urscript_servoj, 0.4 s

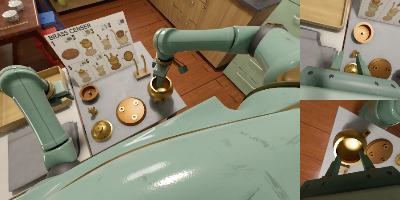R joints 59 54 -75 118 100 -106 58, 376 -234 177, 0 0 -100, -61 79 0, 54. L joints 22 -4 -5 109 56 -148 64, 468 193 186, 26 0 -97, 0 -100 0, 38. Torso joints 420. Base. Camera 96 -28 656, 39 -20 -90, -45 -89 0
servoj([1.0339, 0.9356, -1.3095, 2.0625, 1.7407, -1.8535, 1.0148]) # right
rq_move(130) # right
servoj([0.3862, -0.0774, -0.0957, 1.8991, 0.9765, -2.5872, 1.1216]) # left
rq_move(168) # left
set_torso([0.420])
set_base([0.000, 0.000, 0.0000])

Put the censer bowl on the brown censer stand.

servoj([1.0206, 0.9324, -1.3092, 2.0572, 1.7248, -1.8451, 0.9528]) # right
servoj([0.3858, -0.0768, -0.0961, 1.8990, 0.9764, -2.5860, 1.1213]) # left
